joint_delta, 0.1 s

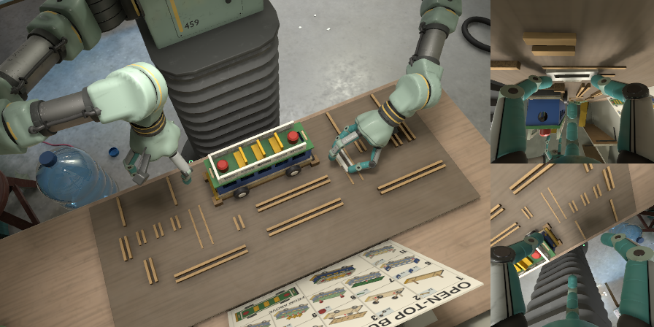R joints 103 47 -91 129 -118 118 13, 374 -212 229, 0 -9 -100, -87 -49 5, 98, tips 0 -57 146, 49 28 147, -49 29 147. L joints 63 60 -85 103 -81 55 39, 442 189 47, 2 -70 -71, 86 37 -34, 61, tips 0 41 145, 34 -24 146, -29 -17 145. Torso joints 429. Base. Camera 781 -132 914, -44 9 -89, 38 92 -9

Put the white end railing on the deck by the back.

R500501498499499501498501t500499500i500500500m500500500 L518501483502510496501504t500500501i501504500m493496502 T501 B500500500
